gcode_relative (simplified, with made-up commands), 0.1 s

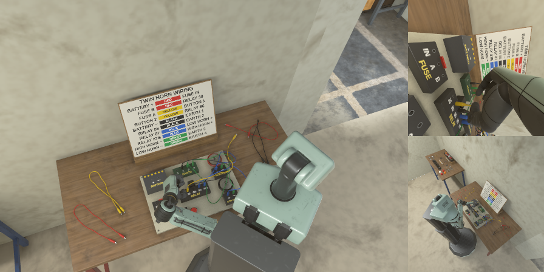R 151 410 111, 63 -32 -71, 51 86 6, 8, tips 22 37 129, 23 77 131, 8 52 89, -13 49 80. Base. Camera -411 11 1574, 49 26 -83, 51 -86 3

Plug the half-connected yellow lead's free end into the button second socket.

G91 G1 X1.0 Y-2.2 Z2.1 A0.0 B0.0 C0.0 S8.3
